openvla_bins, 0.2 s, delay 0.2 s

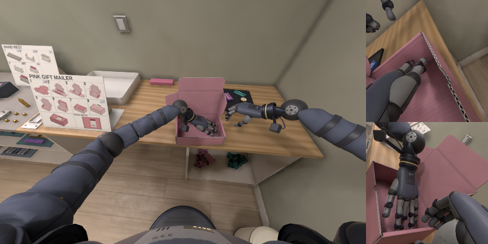R 236 -3 584, -25 49 83, -76 -63 14, 31, tips 15 24 125, 21 70 125, 4 70 125, -12 70 122, -27 73 109. L 94 68 691, 2 65 76, -100 6 -2, 19, tips 56 -104 74, 27 -143 97, 7 -131 121, -18 -147 96, -39 -121 88. Base. Head 0 49. Camera 1374, 0 -66 -75

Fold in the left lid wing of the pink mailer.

128 128 128 128 128 128 83 128 128 128 128 128 128 128 128 128 128 128 128 128 128 128 101 120 119 129 130 124 71 128 128 128 128 128 128 127 116 118 128 130 130 128 128 128 128 128 128 128 128
